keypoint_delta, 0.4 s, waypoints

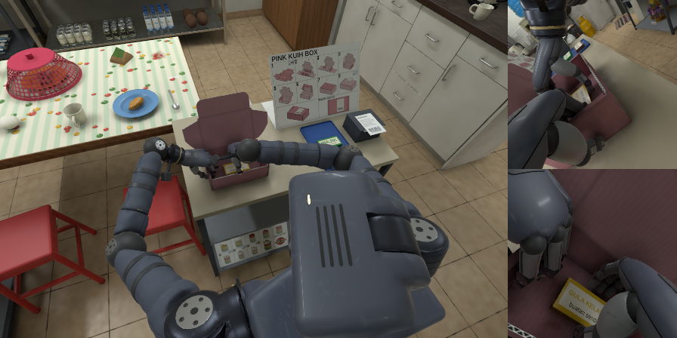R -48 788 607, 0 100 1, -33 -1 94, 57, tips 15 10 125, 21 83 125, 4 82 126, -12 83 121, -28 90 109. L -146 791 559, 21 98 5, -95 22 -22, 4, tips 17 -38 124, 23 -57 125, 5 -57 124, -12 -55 120, -27 -56 109. Base. Camera 1596, 2 80 60, 100 -3 0

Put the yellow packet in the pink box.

R500436500499500505502500496t500500500i500499500m500501499r500500500l500496500 L500501500504500502496502500t499478491i496521490m500502499r500503499l500501500 B500500500
